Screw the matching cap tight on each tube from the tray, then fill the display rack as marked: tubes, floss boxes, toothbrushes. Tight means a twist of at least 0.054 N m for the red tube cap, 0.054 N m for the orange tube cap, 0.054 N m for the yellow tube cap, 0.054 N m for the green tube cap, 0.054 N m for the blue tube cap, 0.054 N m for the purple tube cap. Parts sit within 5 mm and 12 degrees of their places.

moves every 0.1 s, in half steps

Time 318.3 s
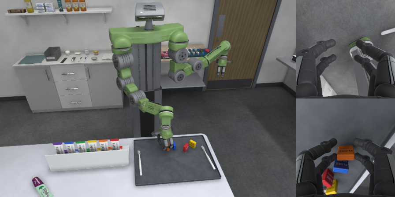C533 R524738482500600501456500590025t519478645i518520645m482526646r482474646e480691543 L654704655500600500474500403040t518528647i518472647m482472646r482528647e589665622

Ri500488496m500483495r500517495
Rt500494502i500509503m500500501r500500501
R498494501
R498476501
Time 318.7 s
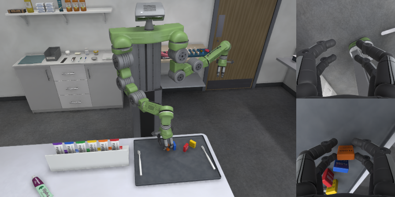C533 R524737482500600501456499590031t519476646i518523646m482527647r482473647e480690543 L654704655500600500474500403040t518528647i518472647m482472646r482528647e589665622

R491460500500502500500
R454464499500512500500
R413476497500526500500m500498499r500502499
R385486496500548500500
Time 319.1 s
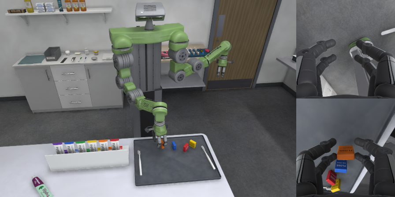C533 R512731481500600500469500595035t519474646i518525647m482527647r482473647e476688545 L654704655500600500474500404040t518528647i518472647m482472646r482528647e589665622

R371492494500568500500
R367496494500582500500m500498499r500502499
R368496496501592502500m500497499r500503499
R368496498501598502500
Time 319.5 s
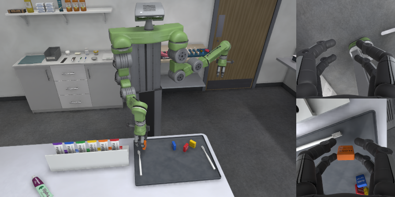C533 R484730480501600500530500595035t519474646i518525647m482527646r482473646e464687551 L654704656500600500474500403040t518528647i518472647m482472646r482528647e589665622

R367498499501602502500
R364496498500602500500
R367496499500598500500m500497500
R365498500503592501500r500503500
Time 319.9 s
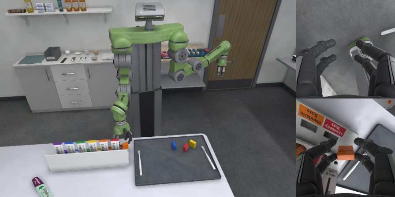C533 R456729480501600499587499550035t519474646i518525647m482527647r482473646e457684555 L654704656500600500474500403040t518528647i518472647m482472646r482528647e589665622

R369500500503582501500m500496500
R387504495501564502500r500504500
R412508491499546503500
R450508494499524503500m500496499
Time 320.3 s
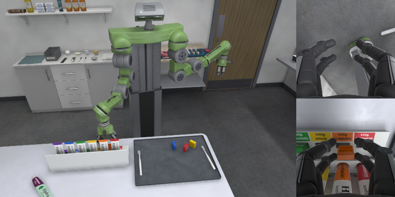C533 R435730479501600500600499509035t519474646i518525647m482526647r482473647e451682553 L654704655500600500474500403040t518528647i518472647m482472646r482528647e589665622

R481504498
hold
Rr500505499
hold
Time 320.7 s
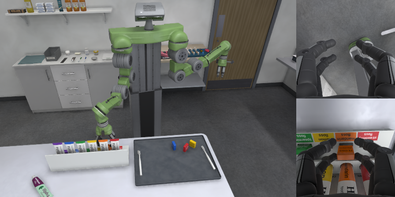C533 R434730479501600500600499508035t519474646i518525647m482526647r482473647e450682552 L654704656500600500474500403040t518528647i518472647m482472646r482528647e589665622

Rr500505498
R498502501
R501506502494502501500
R502512504489502501500m500495498
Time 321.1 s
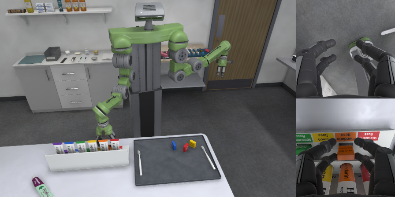C533 R434731479500600497600500508035t519474646i518525647m482527647r482474646e451683553 L654704655500600500474500403040t518528647i518472647m482472646r482528647e589665622

R502520504r500505499
R499524503
R498522501
R497518499t500496500i500505500m500500499r500501499
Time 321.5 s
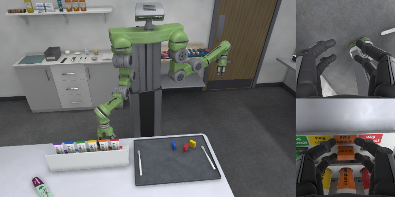C533 R434736479500600495600501507035t519474646i518526647m482526646r482474646e451686556 L654704656500600500474500403040t518528647i518472647m482472646r482528647e589665622

R497514499m500501499r500500499
R498510501t500496500r500499499
Rm500501500r500499500
Rr500498500
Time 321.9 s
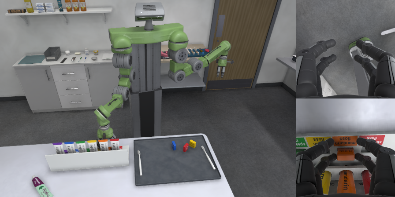C533 R434737479500600495600500508044t519470646i518530647m482528646r482472646e451687556 L654704655500600500474500403040t518528647i518472647m482472646r482528647e589665622

Rm500502501r500498501
Rm500502501r500498501
hold
hold
R498494501
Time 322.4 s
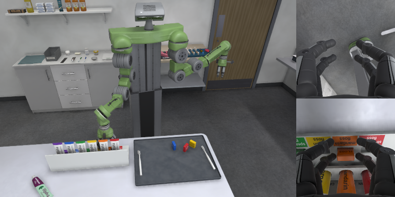C533 R434737479500600495600500508044t519470646i518530647m482530647r482470647e451687556 L654704655500600500474500403040t518528647i518472647m482472646r482528647e589665622

R498476501
R505456502500494500500
R533440503501464502500
R564438503499432503500t500497500i500503500m500504500r500496500
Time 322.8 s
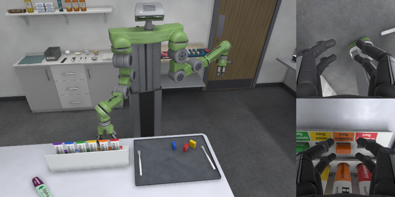C533 R437729479500600495598501518044t519470646i518530647m482530647r482470647e452684556 L654704655500600500474500403040t518528647i518472647m482472646r482528647e589665622

R592450500500406504500
R607466499501390506500r500497500
R612480499500384504500
R611490501502382504500
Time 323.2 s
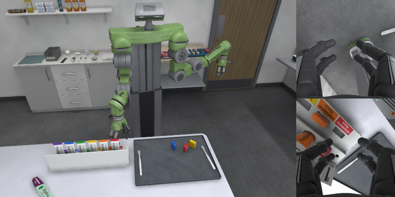C533 R459721479499600494558505581050t519467646i518533647m482533647r482467647e457682555 L654704656500600500474500403040t518528647i518472647m482472646r482528647e589665622

R615498504502384504500
R622502505500392504500
R627506507499420503500
R631510509500452500500
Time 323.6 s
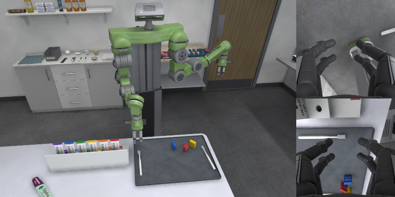C533 R486721480499600495486505599050t519467646i518533647m482533646r482467647e464684552 L654704655500600500474500403040t518528647i518472647m482472646r482528647e589665622

R633516510502478499500
R632518511504494498500
R630518512505502497500
R626518514506502499500
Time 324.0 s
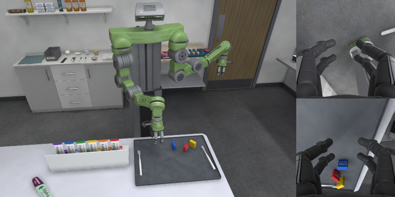C533 R515725482499600497475502597050t519467646i518533647m482533646r482467647e475683546 L654704655500600500474500403040t518528647i518472647m482472646r482528647e589665622

R616512510506502499500
R594506508
R552502505
R515500503
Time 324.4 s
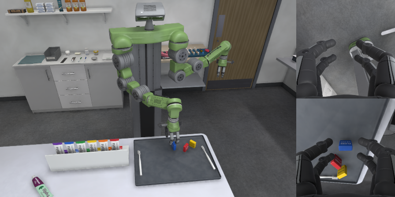C533 R535727484499600501475499597050t519467646i518533647m482533646r482467647e486679541 L654704655500600500474500403040t518528647i518472647m482472646r482528647e589665622

hold
hold
hold
R497504499
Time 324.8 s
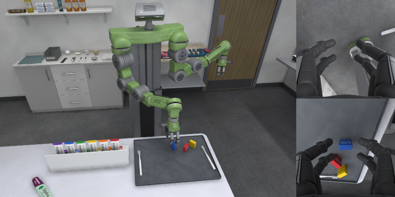C533 R535727484500600500476500597050t519467646i518533647m482533646r482467647e486679542 L654703656500600500474500403040t518528647i518472647m482472646r482528647e589665622

R497522499499502498500
R496540500
R496544500
R496534500
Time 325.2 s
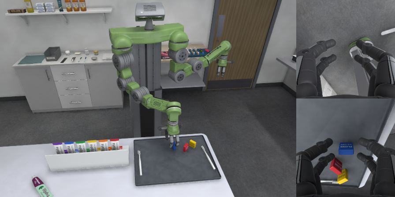C533 R534734484500600500477500597050t519467646i518533647m482533646r482467647e485683542 L654704655500600500474500403040t518528647i518472647m482472646r482528647e589665622

R496524502
R496516502t500502500i500497500m500497500r500503500
R498508501t500505500i500495500m500495500r500505500
R498504501i500495500r500505500
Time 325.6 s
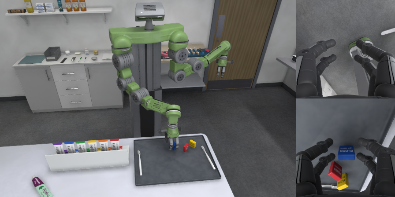C533 R534738484500600500477500597046t519469646i518531647m482531647r482469647e485685542 L654704655500600500474500403040t518528647i518472647m482472646r482528647e589665622

Rt500505500i500495500m500495500r500505500
Rt500501500m500497500
Rt500506499i500491498m500491498r500509498
Rt500501500i500498500m500498500r500502500
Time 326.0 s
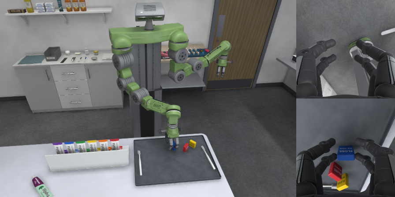C533 R534738484500600500477500597036t519473646i518526646m482527646r482473647e485685542 L654704655500600500474500403040t518528647i518472647m482472646r482528647e589665622

Rt500506499i500492498m500492498r500509498
Rt500499501i500503501m500499500r500501500
hold
hold
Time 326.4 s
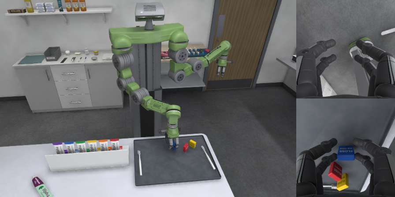C533 R534738484500600500477500597032t519475647i518523646m482527647r482473647e485685542 L654704655500600500474500403040t518528647i518472647m482472646r482528647e589665622

R498494501m500498500
R498476501
R492458502m500497500
R461454498
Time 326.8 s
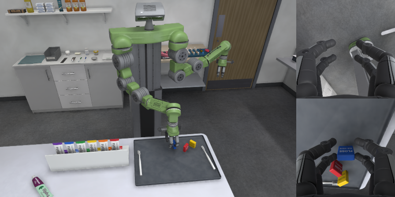C533 R534733483500600500477500597035t519475647i518525647m482527647r482473647e485683542 L654704655500600500474500403040t518528647i518472647m482472646r482528647e589665622

R423458495500502500500
R394466491500516500500m500497500r500502500e450500517
R379474492500532500500e446502521
R373480493500550500500e445498524
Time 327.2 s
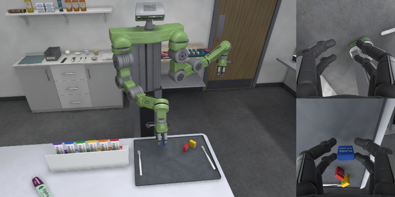C533 R514726482501600499488501599035t519475647i518525647m482526647r482473647e475683546 L654704655500600500474500403040t518528647i518472647m482472646r482528647e589665622

R371482494501566502500m500497499r500503499
R372484496503576501500r500504499
R371484499501582502500e457496522
R372486500501586502500m500496499r500504499e463506519
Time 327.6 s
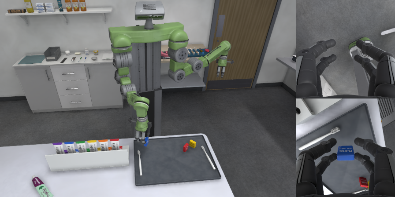C533 R487722481501600499540500592035t519475647i518525647m482526647r482473647e464681552 L654704656500600500474500403040t518528647i518472647m482472646r482528647e589665622

R372488500501588502500e466506513
R369488500501588502500e470500511
R368488501501584502500r500504499e471498508
R370490501501578502500r500505499e470496502
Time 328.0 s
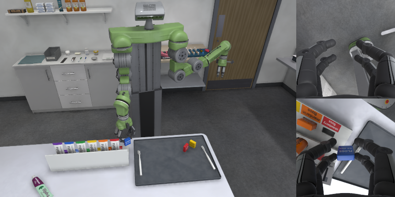C533 R460720481500600499586500550035t519475647i518525647m482526647r482473647e457682554 L654704656500600500474500403040t518528647i518472647m482472646r482528647e589665622

R371490503501570502500e471498497
R369492504501556502500e470500493
R371494503498540501500m500496498e467500488
R369496504498522501500
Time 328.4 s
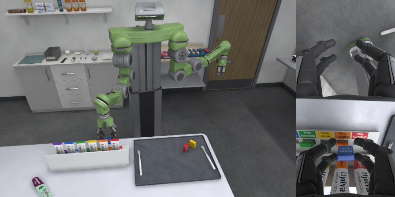C533 R433718482500600499599500511035t519475647i518525647m482526647r482474647e450681553 L654704656500600500474500403040t518528647i518472647m482472646r482528647e589665622

R369498504
R370504501r500505499
R373510498501500502500m500495499e448488468
R376520490e444484466
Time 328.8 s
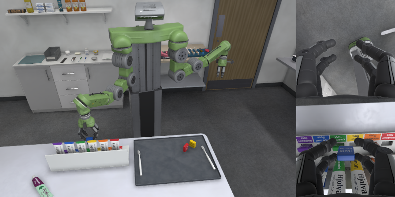C533 R406719482501600499600499507035t519474647i518525647m482526646r482474647e440680547 L654704656500600500474500403040t518528647i518472647m482472646r482528647e589664622

R384534481r500506499e446494465
R416552469
R453556461m500495500
R481538472
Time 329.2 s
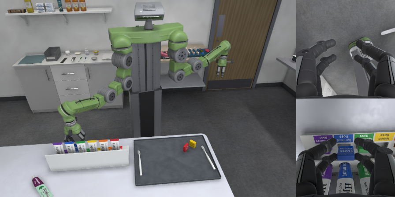C533 R388728476501600500600499507035t519474647i518525647m482527646r482474647e430680539 L653703655500600500474500403040t518528647i518472647m482472646r482528647e589665622

R495514489
Rm500494499
Rr500505498
hold
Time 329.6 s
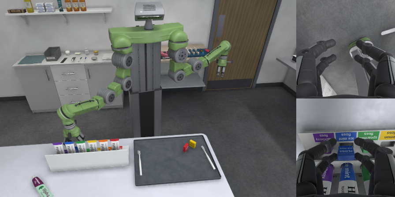C533 R387730475500600499600500507035t519474647i518525647m482527647r482474647e430681538 L654704655500600500474500403040t518528647i518472647m482472646r482528647e589665622

hold
R501506502496500500500
R502512504493498499500m500493499
R500520504493498499500
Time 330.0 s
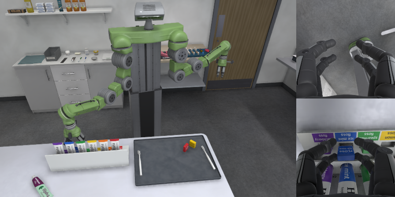C533 R388731475500600497600500508035t519474647i518525647m482526647r482474646e430683539 L654703655500600500474500403040t518528647i518472647m482472646r482528647e589665622

R499526503m500493498r500506499
R499524503
R498518501t500497500i500503500m500496498r500504500
R498514501t500495500i500505500m500499499r500501500
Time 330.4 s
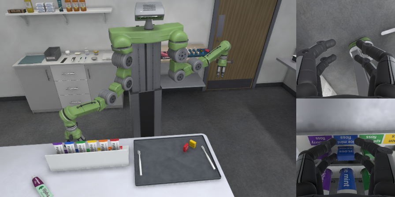C533 R388736475500600495600500508036t519474647i518526647m482526647r482473646e431686541 L654704656500600500474500403040t518528647i518472647m482472646r482528647e589665622

R500510500m500500499r500500499
Rm500500499r500500499
R499502503m500500499r500499499
Rm500501500r500499500
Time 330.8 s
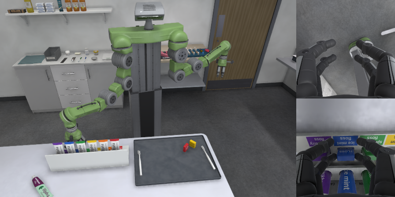C533 R388738475500600495600500508045t519470647i518530647m482527646r482473646e431686541 L654704655500600500474500403040t518528647i518472647m482472646r482528647e589665622

Rr500498500
Rm500502501
Rr500497501
R498500501502498499500m500503501
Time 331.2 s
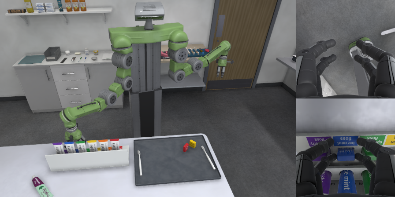C533 R388737475500600495600500508045t519470647i518530647m482528646r482473646e431686541 L654704655500600500474500403040t518528647i518472647m482472646r482528647e589665622

Rr500496501
Rm500503500r500496501
Rm500503500r500495501
Rm500504500
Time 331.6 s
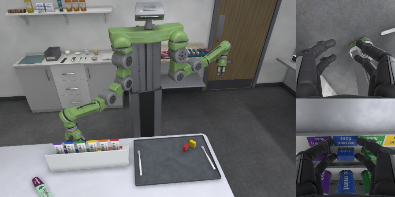C533 R388737475500600496600500509045t519470647i518530647m482528646r482472646e431686540 L654704655500600500474500403040t518528647i518472647m482472646r482528647e589665622

Rr500495501
Rr500495501
R500500500m500504501r500494501
R499484503m500504501
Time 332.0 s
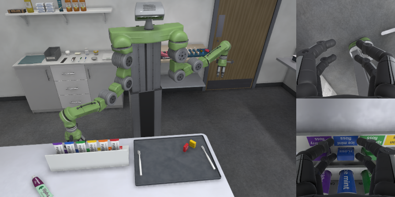C533 R388737475500600495600500509045t519470647i518530647m482529646r482471647e431686540 L654704656500600500474500403040t518528647i518472647m482472646r482528647e589665622

R502464504m500504501r500495500
R522444500500496500500m500501500r500499500
R551434499500492500500m500498500r500503499
R584446497500488500500
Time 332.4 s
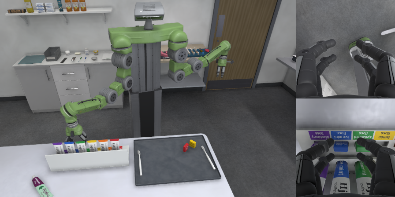C533 R393727475500600495599500512045t519470647i518530647m482532647r482467647e433682541 L653703655500600500474500403040t518528647i518472647m482472646r482528647e589665622

R612468499500484500500
R626486500500482500500
R629496501500482500500
R627502502500480500500e548512527
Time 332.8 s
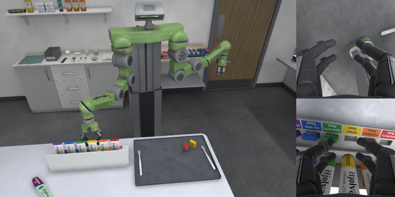C533 R418723475499600495597502524045t519470647i518530647m482530647r482469646e445681547 L654704656500600500474500403040t518528647i518472647m482472646r482528647e589665622

R625506503500480500500e545512526
R626508505501478497500e540508525
R626508505501478497500e536504522
R627512507500476500500e533506517
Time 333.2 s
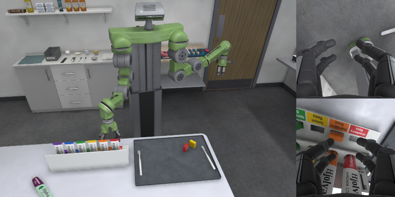C533 R445724475500600495592502539045t519470647i518530647m482530647r482469646e453683552 L654704655500600500474500403040t518528647i518472647m482472646r482528647e589665622

R628512508500476500500e532508510 Le500498500
R626510509499476498500
R626510509499476498500
R626512509502478499500
